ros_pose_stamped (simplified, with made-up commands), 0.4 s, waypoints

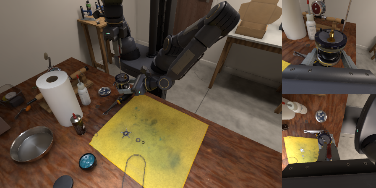R 395 69 249, 0 0 -100, -98 -20 0, 11. L 412 99 73, 30 -89 -34, -95 -32 0, 69. Base. Camera 863 514 594, -60 -41 -69, -56 83 0
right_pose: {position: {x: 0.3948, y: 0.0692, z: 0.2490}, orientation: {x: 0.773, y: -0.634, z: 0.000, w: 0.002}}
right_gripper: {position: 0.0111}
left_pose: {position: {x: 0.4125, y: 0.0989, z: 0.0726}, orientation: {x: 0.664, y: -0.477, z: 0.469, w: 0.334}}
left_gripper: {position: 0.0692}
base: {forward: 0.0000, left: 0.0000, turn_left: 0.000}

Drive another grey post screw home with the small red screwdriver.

right_pose: {position: {x: 0.3970, y: 0.0715, z: 0.2486}, orientation: {x: 0.980, y: -0.199, z: 0.001, w: 0.001}}
right_gripper: {position: 0.0000}
left_pose: {position: {x: 0.4123, y: 0.0991, z: 0.0732}, orientation: {x: 0.664, y: -0.477, z: 0.470, w: 0.334}}
left_gripper: {position: 0.0594}
